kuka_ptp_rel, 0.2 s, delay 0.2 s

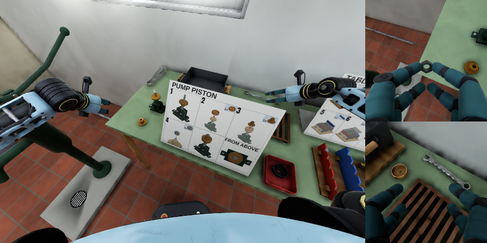R joints 55 87 -64 87 -85 39 -100, 555 -520 942, 66 7 -75, 11 -99 0, 69, tips 19 -43 131, 19 43 131, -19 43 131, -19 -42 131. L joints 62 70 -63 118 52 -73 129, 542 305 969, 59 8 -81, -12 -98 -18, 13, tips 19 15 130, 19 -14 131, -19 -9 129, -19 9 129. Torso joints 682. Base. Camera 124 -8 1375, 60 -6 -80, -10 -99 0

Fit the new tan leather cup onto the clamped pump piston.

R: PTP_REL {A1 -0.02, A2 0.05, A3 -0.01, A4 0.02, A5 0.07, A6 -0.04, A7 -0.05}
R: GRIP(69.6)
L: PTP_REL {A1 0.01, A2 0.02, A3 0.01, A4 0.07, A5 -0.01, A6 -0.04, A7 0.04}
L: GRIP(0.0)
SET_base({forward -12.6, left -43.1, turn_left 4.86})
